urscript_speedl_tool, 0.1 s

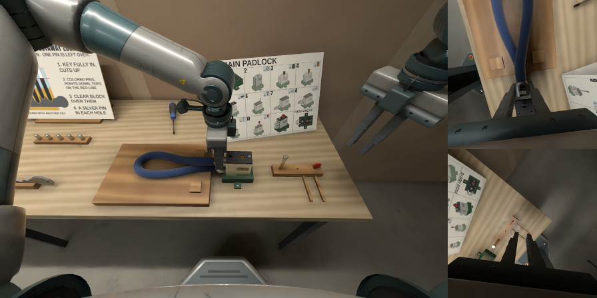R 337 317 278, 0 100 0, 49 0 -87, 22. L -14 436 318, 1 100 0, 3 0 100, 36. Base. Head 0 50. Camera 519, 0 77 64, 100 0 0

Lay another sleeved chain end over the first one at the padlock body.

speedl(in_tool([0.000, 0.000, 0.000, 0.00, 0.00, 0.00]), a=5) # right
rq_move(212) # right
speedl(in_tool([-0.012, -0.003, 0.003, 0.00, -0.09, 0.00]), a=5) # left
rq_move(255) # left
set_base([0.000, 0.000, 0.00])
set_head([0.00, 0.00])
